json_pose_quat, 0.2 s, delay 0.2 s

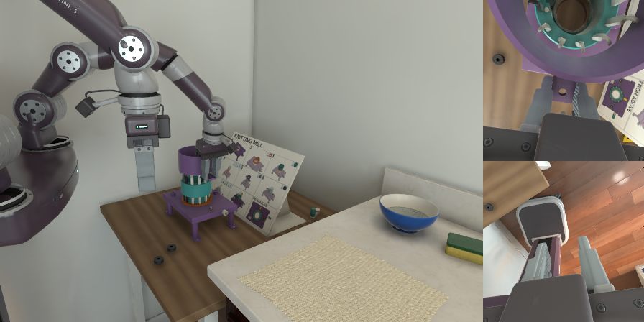R 330 -233 377, 0 0 -100, 1 -100 0, 36. L 518 183 214, -6 17 -98, 94 34 0, 28. Base. Camera 345 -807 599, 26 91 -32, 96 -27 1
{"right": {"position": [0.330, -0.233, 0.377], "rotation": [0.002, -1.000, -0.003, 0.002], "gripper": 0.036}, "left": {"position": [0.518, 0.183, 0.214], "rotation": [0.074, -0.571, -0.816, -0.054], "gripper": 0.028}, "base": [0.000, 0.000, 0.000]}

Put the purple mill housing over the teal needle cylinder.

{"left": {"position": [0.518, 0.186, 0.201], "rotation": [0.067, -0.571, -0.817, -0.049], "gripper": 0.018}}
